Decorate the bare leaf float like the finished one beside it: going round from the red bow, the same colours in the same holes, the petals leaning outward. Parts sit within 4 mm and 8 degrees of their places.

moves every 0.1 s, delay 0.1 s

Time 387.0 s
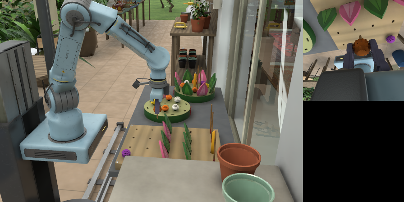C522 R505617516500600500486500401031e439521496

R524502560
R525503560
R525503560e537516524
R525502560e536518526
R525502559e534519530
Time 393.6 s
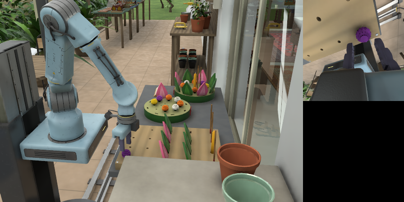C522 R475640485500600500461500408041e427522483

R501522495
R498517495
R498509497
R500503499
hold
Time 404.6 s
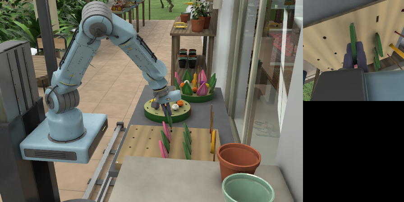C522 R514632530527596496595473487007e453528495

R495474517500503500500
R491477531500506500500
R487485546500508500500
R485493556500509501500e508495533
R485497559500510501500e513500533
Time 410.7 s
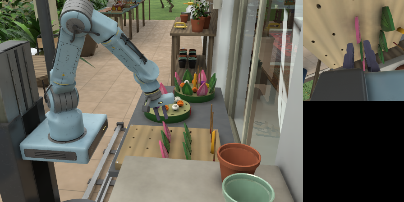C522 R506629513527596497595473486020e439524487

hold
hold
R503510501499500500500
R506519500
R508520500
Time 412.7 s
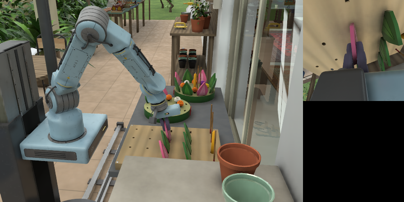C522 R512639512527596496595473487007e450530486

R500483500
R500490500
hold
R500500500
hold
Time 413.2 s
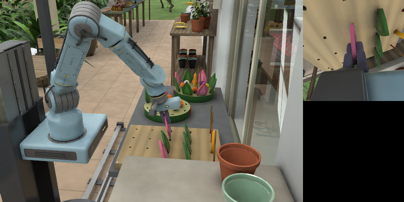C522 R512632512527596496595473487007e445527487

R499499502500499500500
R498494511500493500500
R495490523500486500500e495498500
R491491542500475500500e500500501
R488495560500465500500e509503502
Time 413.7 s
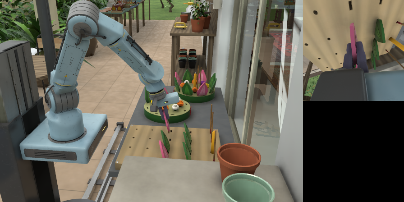C522 R510629519527596500596473502007e444526487

R486496568500461500500e517507503
R484496569500460501500
R484496567500460501500
R486498564500462501500
R490503547501472500500
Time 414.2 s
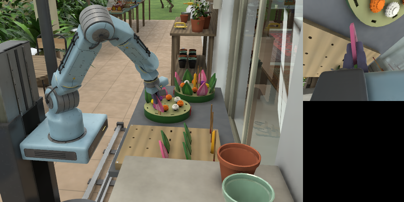C522 R502627555519597517570474567007e453530490

R494507528501483500500
R496505512
R499502504500498501500
hold
hold
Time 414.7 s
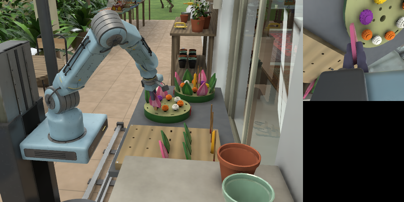C522 R499629566514597522553474581006e462535494

hold
R502505499500501500500
R504511499
R502514500500501500500e509506502
R501513500e508506502
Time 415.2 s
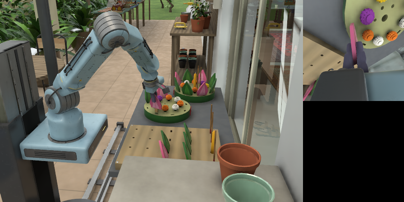C522 R500632566514597521554474580006e464536494

R500514500e508505504
R500515500e508505504
R500509500e505503503
Re501501501
hold
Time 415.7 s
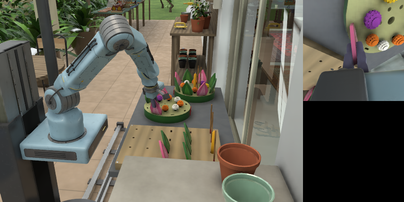C522 R501639566514597521555474580007e468539496

hold
R500500500500500500514
hold
hold
hold
R500500499
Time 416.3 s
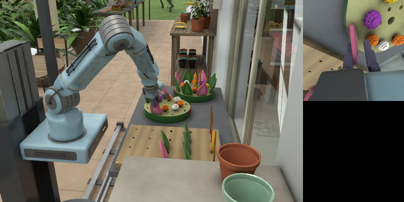C522 R500639566514597521555474580021e468539496

R499500498
R497499497
R498499497
hold
hold
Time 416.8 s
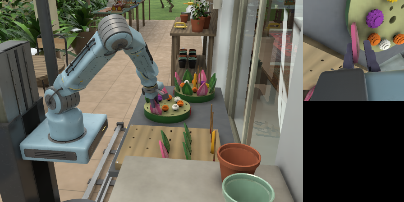C522 R500638565514597521555474580021e467538495

hold
R498488497
R496476493
R496469488500502499500
R502470483500507500480
R514482468500518500500
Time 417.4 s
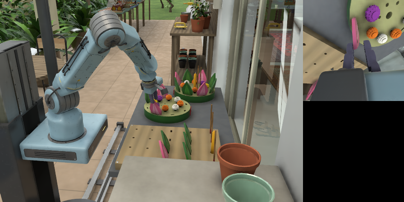C522 R499630562515597521555474579021e459534491

R525496453500528500500e481495486
R530503446501533500500e486498488
R531503445501533499500e490498492
R531503445500533499500
R531503444500534500520
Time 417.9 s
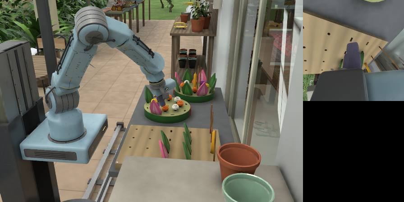C522 R511626538524596512586473543000e449531485

R530503445500533500500
R527504450500530499500
R519507465499522499500
R511510481499512500500
R505507492499505500500
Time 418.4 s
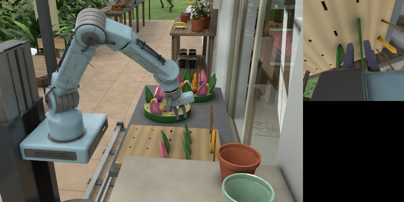C522 R526628511528596498596472490020e451532483

hold
R500500500
hold
hold
hold
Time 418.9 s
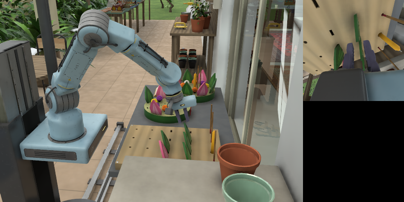C522 R527630509527596496595472486020e452533483

R503509502
R506518502
R509521501e516514496
R509517499
R510514499
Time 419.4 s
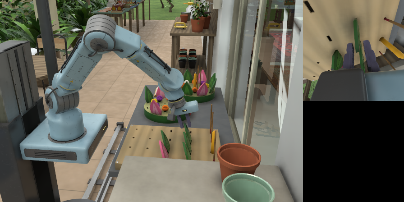C522 R530637509527596496595472486020e457537483

R510512499
R506507499
hold
hold
R500500500500500500488
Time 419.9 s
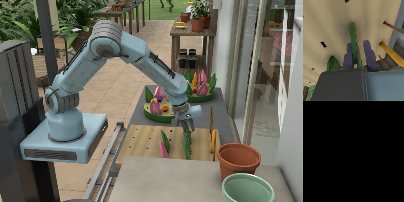C522 R533641509527596496595472486020e462541482

hold
hold
hold
R500499500
R500491500
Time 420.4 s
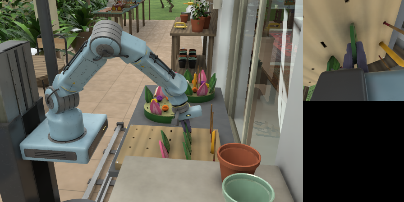C522 R533641509527596496595472486007e462541482

R500483500
R500480500
R500483500
R500490500
hold
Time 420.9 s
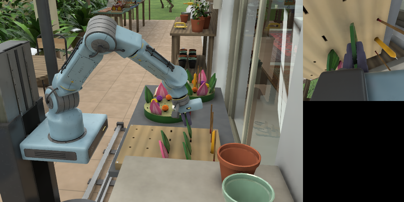C522 R533632509528596496595472486007e458537483

hold
R499488502
R497475505500499500500
R490470517500497500500e484485507
R482471530500496501500e483482513
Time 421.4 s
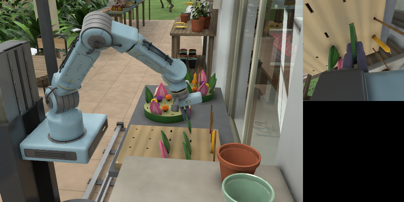C522 R532625511528596496595472487007e455534484

R475477543500495501500e484480520
R470485551500494500500e486481524
R468489555500493500500
R468488555500493501500
R467488555500493501500
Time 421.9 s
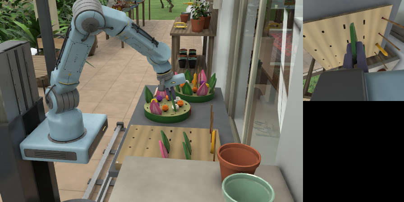C522 R517615537527596499596473498007e446524495

R467488554500493501500
R467488555500493501500
R469489554501493501500e494492523
R469490553501493500500e497494521
R470493550500494500500
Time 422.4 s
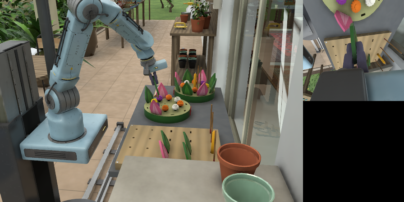C522 R499608567526597503596474511006e441517510

R477501540500495501500
R484511529500496501500
R490519518
R493524511501498500500
R496529505
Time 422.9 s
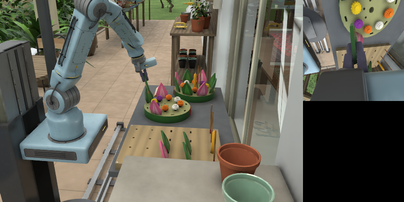C522 R488613584525597504595474518006e444517521

R498533502
R499532502
R500527500e520511508
R500515500
R500504499
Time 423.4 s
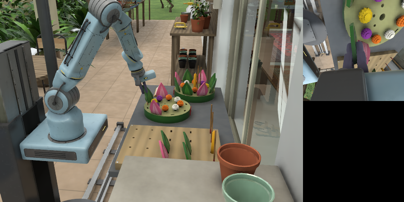C522 R488629585525597505595474519006e455522526

R499500500
hold
R500501500
R501505500
R501510501
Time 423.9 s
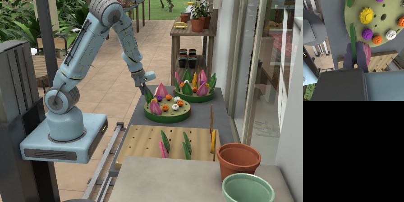C522 R488630585525597505595474519006e456523527

R501512501
R500512500
R500514500
R500513500
R499508500
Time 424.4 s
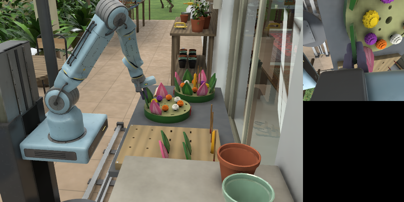C522 R488637585525597505595474519007e461526530

R500503500500501500500
R500500500
hold
R500500500500500500514
hold
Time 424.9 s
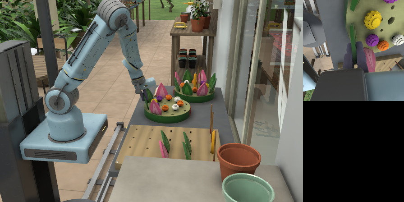C522 R488638585525597505595474518006e462527531

hold
hold
R499500500
R497500499
R496499499
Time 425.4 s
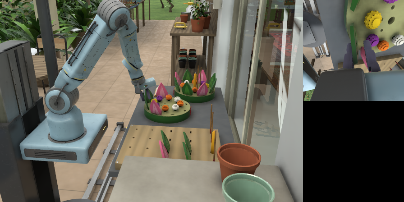C522 R488638585525597505595474518021e462527531

hold
R499500500
hold
R500500500
R500498500
R496487499
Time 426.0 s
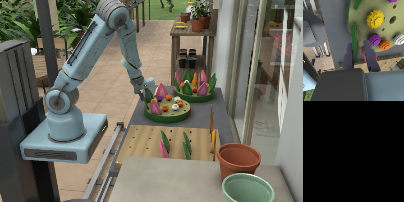C522 R487638585525597505595474518021e461526531

R492475497
R493470491
R497472482500502500480
R505483463500504500500e472488474
R511495445500505500500e477493470
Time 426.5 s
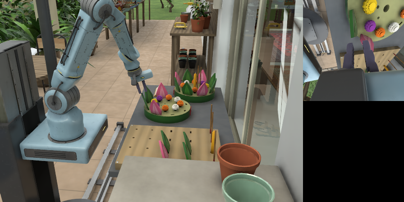C522 R484625579526596505595474516014e449519525

R515502437500506500500e480495470
R514502437500507500500e482497472
R514502438500507500500e484499473
R514502437499507500500e486501472
R514502437499507499500
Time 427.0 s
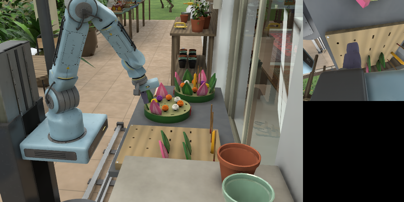C522 R492625545526596502596474504000e437516509

R515501437500507499520
R514501438500506500500
R514501437499506500500
R514502438499507499500
R513502443500506499500e494513468
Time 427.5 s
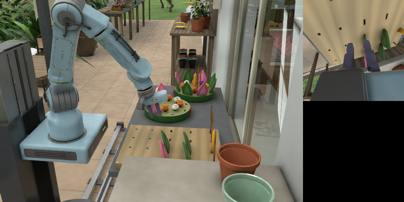C522 R500626510527596498596473492020e432519492

R510506459500504500500e499512474
R505509476499503500500e504509486
R502506492e504504496
R501502498e502501500
Re501499501
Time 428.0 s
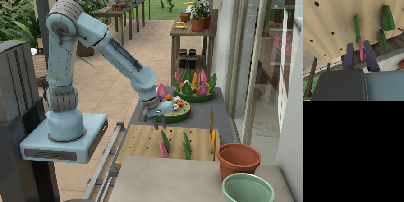C522 R504629494527596496595473487020e431525481

hold
R500502500
R502510499
R505518499501500500500
R508520499
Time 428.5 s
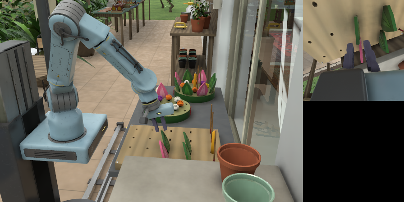C522 R504632494527596496595473487020e433525481

R510518499
R510515499
R509512499
R506507499
hold
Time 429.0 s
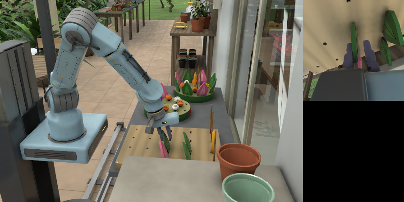C522 R509641493527596496595473487020e442531478

hold
R500499500500500500488
hold
hold
hold
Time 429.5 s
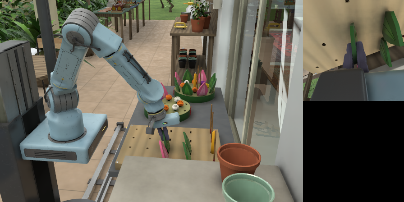C522 R510641493527596496595473487007e443531478

R500499500
R500492500
R500483500
R500480499
R500483500
R500490500
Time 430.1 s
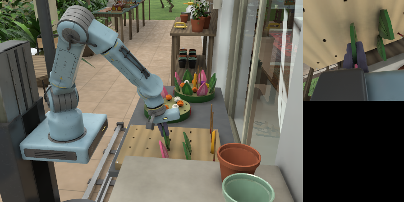C522 R510635493527596496595473486007e439529478

hold
hold
hold
R500490504500501500500
R502481510500504500500
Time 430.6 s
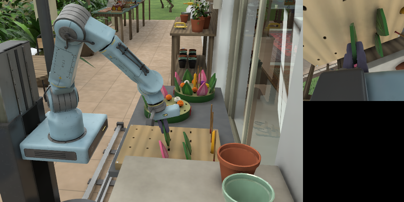C522 R510632493527596496595473487007e437528479

R506482527500513500500
R510489543500522500500
R511494553500525500500e524492542
R510495554500526500500e526499534
R511497554500527500500e528503531
